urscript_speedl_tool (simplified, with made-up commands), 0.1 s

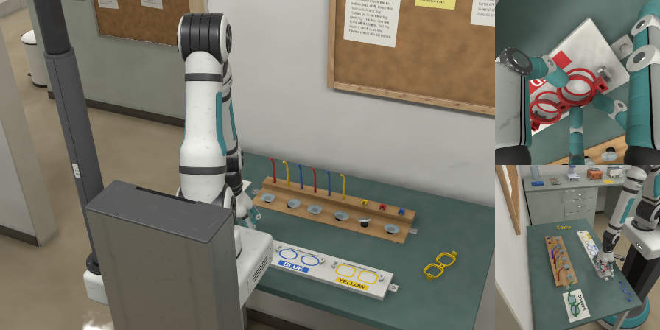R -86 1113 1345, 3 100 1, 51 -2 86, 39, tips 0 -30 133, 95 -31 143, 17 20 133, -17 21 134, -90 -30 145. Base. Camera 1146, -3 55 84, 100 5 0

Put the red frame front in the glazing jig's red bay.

speedl(in_tool([0.016, 0.006, 0.023, -0.03, 0.03, 0.05]), a=5)
rq_move(216)
set_thumb([0.000, -0.009, 0.005])
set_index([0.000, 0.000, 0.000])
set_middle([0.000, 0.000, 0.000])
set_ring([0.000, 0.000, 0.000])
set_little([0.000, 0.000, 0.000])
set_base([0.000, 0.000, 0.00])
